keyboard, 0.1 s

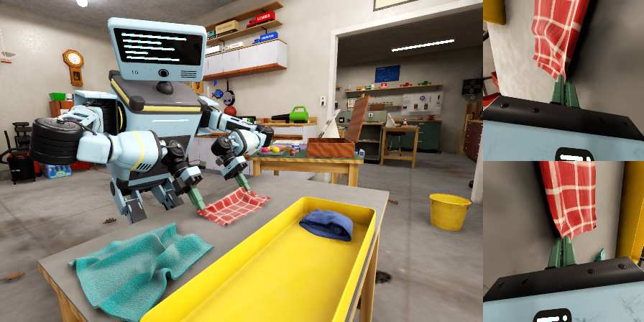R -137 276 700, 49 80 -35, 64 -60 -47, 2. L 13 276 895, 49 79 -37, -63 61 47, 2. Base. Camera 302, 0 18 98, 100 2 0

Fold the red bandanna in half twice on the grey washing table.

R> a3 f2 w3 L> a4 f2 w2 x2
